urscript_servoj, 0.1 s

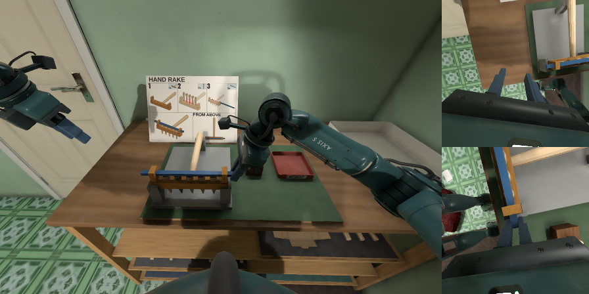R joints 66 27 -58 106 -99 95 -18, 427 -33 952, -1 35 -94, 100 -1 -1, 13. L joints 63 70 -31 111 -92 106 14, 435 355 1075, 32 -12 -94, -37 -93 0, 40. Torso joints 362. Base. Head 1 39. Camera 115 1 1301, 78 1 -63, 2 -100 0
servoj([1.1491, 0.4775, -1.0198, 1.8538, -1.7317, 1.6581, -0.3195]) # right
rq_move(225) # right
servoj([1.0980, 1.2142, -0.5350, 1.9417, -1.6100, 1.8421, 0.2379]) # left
rq_move(163) # left
set_torso([0.362])
set_base([0.000, 0.000, 0.0000])
set_head([0.0168, 0.6791])

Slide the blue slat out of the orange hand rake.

servoj([1.1422, 0.5100, -1.0089, 1.8681, -1.7196, 1.6591, -0.3367]) # right
rq_move(254) # right
servoj([1.0991, 1.2132, -0.5352, 1.9425, -1.6103, 1.8432, 0.2393]) # left
set_base([0.000, 0.000, 0.0001])
